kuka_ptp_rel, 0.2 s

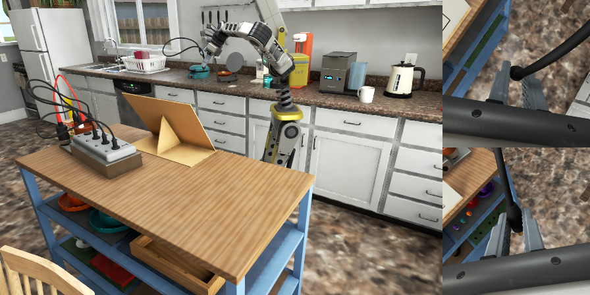R joints 141 48 -112 120 -98 60 63, 484 -137 1279, 77 19 -61, 24 -97 0, 17. L joints 139 44 -111 113 -80 70 54, 458 138 1246, 54 -13 -83, -24 -97 0, 17. Torso joints 479. Base. Camera 374 1725 1471, 0 -91 -41, -100 1 -3

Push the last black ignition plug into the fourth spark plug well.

R: PTP_REL {A1 0.05, A2 -0.04, A3 0.02, A4 0.04, A5 0.01, A6 0.04, A7 0.07}
R: GRIP(0.0)
L: PTP_REL {A1 0.04, A2 0.09, A3 0.01, A4 0.08, A5 0.00, A6 0.01, A7 0.00}
L: GRIP(0.2)
SET_base({forward 20.3, left 0.0, turn_left 0.68})
